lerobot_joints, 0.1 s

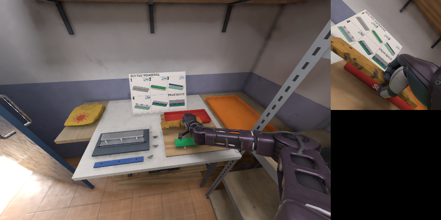R joints 73 55 -98 111 -6 -57 98, 589 -193 92, 56 0 -83, 83 -1 56, 0, tips 14 15 93, 16 25 77, 4 28 77, -7 26 76, -17 33 50. Torso joints 672. Base. Camera 137 -19 555, 78 -10 -62, -14 -99 0
{"j1.pos": 72.9, "j2.pos": 55.0, "j3.pos": -98.0, "j4.pos": 111.2, "j5.pos": -5.6, "j6.pos": -57.1, "j7.pos": 98.0, "grip.pos": 0, "thumb_x.pos": 14.1, "thumb_y.pos": 15.4, "thumb_z.pos": 92.7, "index_x.pos": 16.2, "index_y.pos": 25.1, "index_z.pos": 76.6, "middle_x.pos": 4.4, "middle_y.pos": 27.7, "middle_z.pos": 76.9, "ring_x.pos": -7.1, "ring_y.pos": 25.9, "ring_z.pos": 76.4, "little_x.pos": -17.2, "little_y.pos": 33.2, "little_z.pos": 49.6, "t1.pos": 671.5, "forward.pos": 0.0, "left.pos": 0.0, "turn_left.pos": 0.0}

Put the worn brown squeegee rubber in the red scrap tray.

{"j1.pos": 72.9, "j2.pos": 55.1, "j3.pos": -98.0, "j4.pos": 111.3, "j5.pos": -5.6, "j6.pos": -57.0, "j7.pos": 98.1, "grip.pos": 0, "thumb_x.pos": 13.5, "thumb_y.pos": 18.4, "thumb_z.pos": 90.6, "index_x.pos": 16.3, "index_y.pos": 25.5, "index_z.pos": 79.1, "middle_x.pos": 4.4, "middle_y.pos": 27.8, "middle_z.pos": 77.0, "ring_x.pos": -6.8, "ring_y.pos": 26.3, "ring_z.pos": 77.6, "little_x.pos": -17.8, "little_y.pos": 33.3, "little_z.pos": 49.4, "t1.pos": 671.6, "forward.pos": 0.0, "left.pos": 0.6, "turn_left.pos": 0.0}
